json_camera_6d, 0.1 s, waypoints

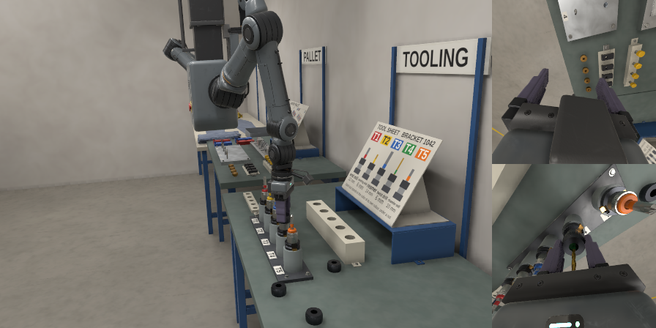R 121 166 1267, 5 97 25, -36 25 -90, 41. L -138 -223 2272, 5 97 25, 97 1 -25, 94. Base. Camera 1446, -5 -97 -25
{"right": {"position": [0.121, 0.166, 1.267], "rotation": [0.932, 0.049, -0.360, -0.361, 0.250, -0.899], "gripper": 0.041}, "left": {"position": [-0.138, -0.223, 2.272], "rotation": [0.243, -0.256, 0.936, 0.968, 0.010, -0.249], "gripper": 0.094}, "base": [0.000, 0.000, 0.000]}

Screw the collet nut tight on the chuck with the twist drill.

{"right": {"position": [0.122, 0.165, 1.265], "rotation": [0.509, 0.185, -0.841, -0.859, 0.172, -0.482], "gripper": 0.001}, "left": {"position": [-0.138, -0.223, 2.272], "rotation": [0.243, -0.255, 0.936, 0.968, 0.010, -0.249], "gripper": 0.094}, "base": [0.000, 0.000, 0.000]}
